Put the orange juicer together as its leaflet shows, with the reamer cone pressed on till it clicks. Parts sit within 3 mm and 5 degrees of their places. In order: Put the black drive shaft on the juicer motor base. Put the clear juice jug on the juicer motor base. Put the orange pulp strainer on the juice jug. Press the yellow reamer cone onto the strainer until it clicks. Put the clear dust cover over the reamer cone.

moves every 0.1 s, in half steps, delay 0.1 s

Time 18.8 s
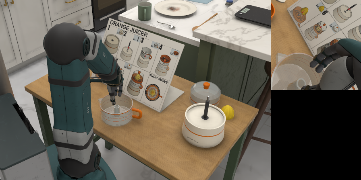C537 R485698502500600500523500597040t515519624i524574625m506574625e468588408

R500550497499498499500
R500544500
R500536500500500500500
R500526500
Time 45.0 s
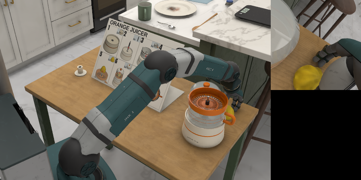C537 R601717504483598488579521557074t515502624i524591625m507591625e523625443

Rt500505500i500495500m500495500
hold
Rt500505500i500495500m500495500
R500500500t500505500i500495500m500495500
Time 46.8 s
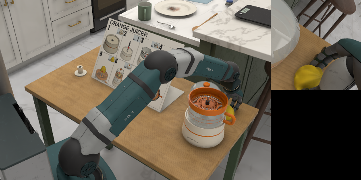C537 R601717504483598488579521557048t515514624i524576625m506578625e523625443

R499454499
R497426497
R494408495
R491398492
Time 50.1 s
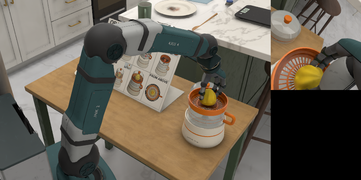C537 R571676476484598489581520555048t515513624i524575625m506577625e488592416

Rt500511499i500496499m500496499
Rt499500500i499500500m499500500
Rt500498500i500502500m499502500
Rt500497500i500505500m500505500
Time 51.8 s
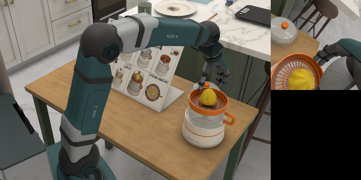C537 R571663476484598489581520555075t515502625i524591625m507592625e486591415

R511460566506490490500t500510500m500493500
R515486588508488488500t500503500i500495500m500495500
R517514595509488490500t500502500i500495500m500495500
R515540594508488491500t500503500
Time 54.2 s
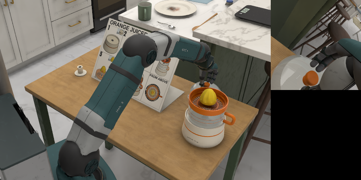C537 R582701529500600500569500572042t515518624i524575625m506575625e509615446

R499504499
hold
R500500500t500505500i500496500m500496500
hold
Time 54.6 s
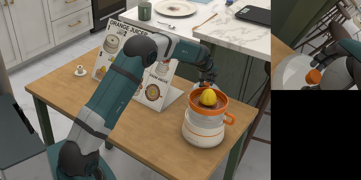C537 R581703529500600500569500572042t515518624i524575625m506575625e509615447

Ri500496500m500496500
Rt500504500i500496500m500496500
Ri500496500m500496500
Rt500503500i500496500m500496500
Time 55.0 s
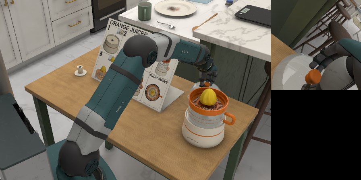C537 R581703529500600500569500572032t515523624i524570625m506570625e509615447

Rt500504500i500496500m500496500
Ri500496500m500496500
Rt500504500i500496500m500496500
Rt499504500i500496500m500496500
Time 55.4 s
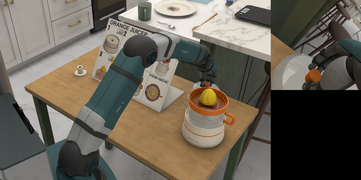C537 R581703529500600500569500572023t516528624i524565625m506565625e509615447

Rt499499500i500496500m500495500
Ri500496500m500501500
Rt500499500i500495500
Ri500495500
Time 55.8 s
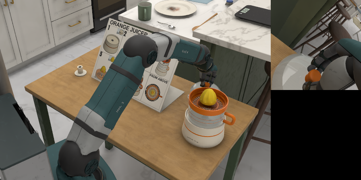C537 R582703529500600500569500572020t515527625i524561625m506563626e509615447

Rt500505499i500499499m500497499
Rt501511497i499498498m500494498
Rt501516496i499496498m500492498
Ri499494498
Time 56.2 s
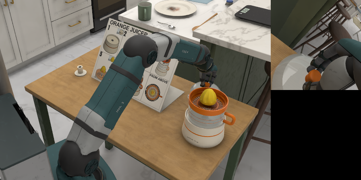C537 R582703529500600500569500572018t515528624i524559625m507563625e509615447

Rt501512497
Rm499493497
Ri498494498
hold
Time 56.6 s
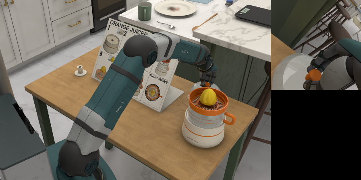C537 R582703529500600500569500572016t515530624i524559625m507562625e509615447

hold
R500476500
R500450497
R498424490
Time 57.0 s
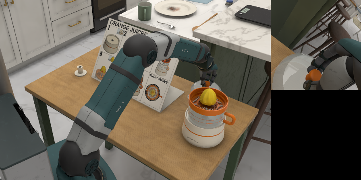C537 R582700529500600500569500572015t515530624i523559625m506562625e509614446

R498408482t500513496
R496398475500502500500t501515496i499493498m500492497
R494398468500504500500t501517495i499492497
R494400462500504500500t501518494i499491497m500491496
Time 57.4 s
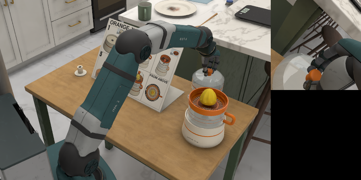C537 R581681525500600500570499572015t515530624i523559625m506562625e504608441

R493402456500504500500
R493404451499506501500
R491408444499506501500
R491416435500506500500
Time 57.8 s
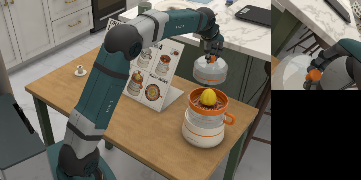C537 R579660515500600500572500569015t515531624i524559625m507562625e498600432

R487424427500508500500
R485436417499510501500
R482452409499512501500
R481476400500512500500
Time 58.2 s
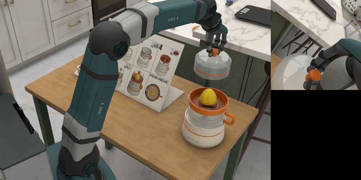C537 R576645500500600501577499564015t515531624i524559625m507562625e490594422

R478502398500512500500
R479532409499512501500
R481552425499510501500
R490556451499506501500
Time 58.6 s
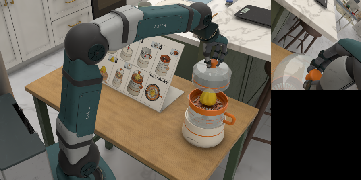C537 R571648480500600501582499557015t515531624i524559625m507562625e478589410

R496546475499504501500
R501526490
hold
hold
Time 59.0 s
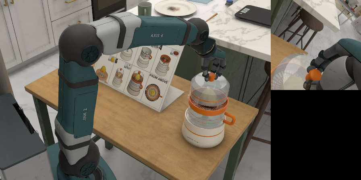C537 R570655475500600501584500555015t515531624i524559625m507562625e475589408

hold
R503510500497496500500
R504520501496494499500
R503524503
R501520501t500517495m499490496
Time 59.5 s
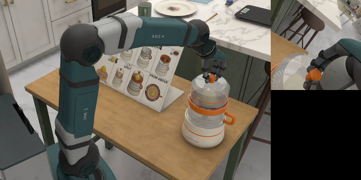C537 R570657475500600499583501556015t515531624i524558625m507562625e476589408

R500512500
hold
hold
hold
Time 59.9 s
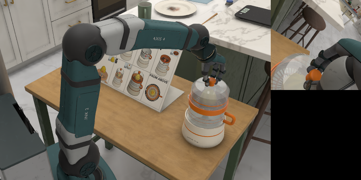C537 R571660476500600498582501557015t515530624i524558625m506562625e477589409

R500510500
R500518500
R499516499
R497506500
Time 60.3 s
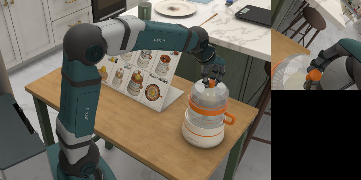C537 R571662476500600499582501557015t515530624i524558625m506562625e477589409

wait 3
Rt500509498i499496499m500495498
Rt501500500i500499500m500499500
Rt500498500i500502500m500502500
Rt500496500i500504500m500504500
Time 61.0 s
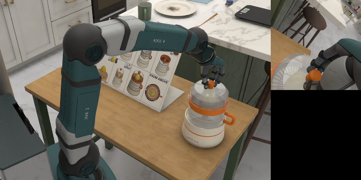C537 R570663476500600499582501557015t515530624i524558625m506562625e477589409

Rt500491500i501514500m500511500
Rt500489500i501518500m500513500
Rt500493500i499512500m500509500
Ri499504500m500503500
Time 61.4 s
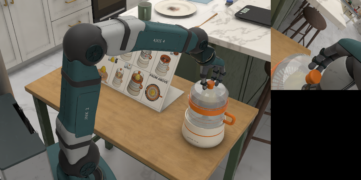C537 R570663476500600499582501557031t515523624i525568625m506570625e477589409

hold
hold
R500490500
R499470499
R490452491
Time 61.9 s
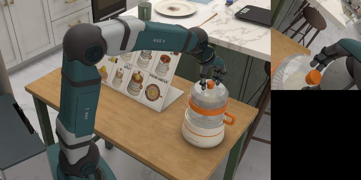C537 R570663476500600499582501557043t515518624i524575625m506575625e477589409

R470444479
R456442469
R445444462
R441448458
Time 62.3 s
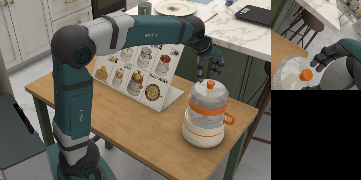C537 R565651472501600499582500557043t515518624i524575625m506575625e470588404

R441450458
R450456463
R461466471
R476480482
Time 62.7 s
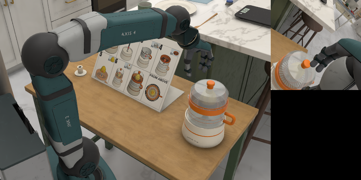C537 R553641463501600499582500557043t515518624i524575625m506575625e457588395

hold
hold
hold
hold
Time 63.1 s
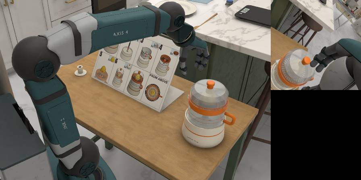C537 R550638461501600498582500557043t515518624i524575625m506575625e454589393

hold
R500500500
hold
hold
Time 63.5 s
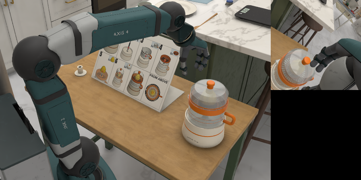C537 R550638461500600498582501557043t515518624i524575625m506575625e454589394

hold
hold
hold
hold
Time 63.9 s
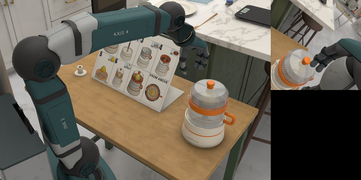C537 R550638461500600498582501557043t515518624i524575625m506575625e454589394

done
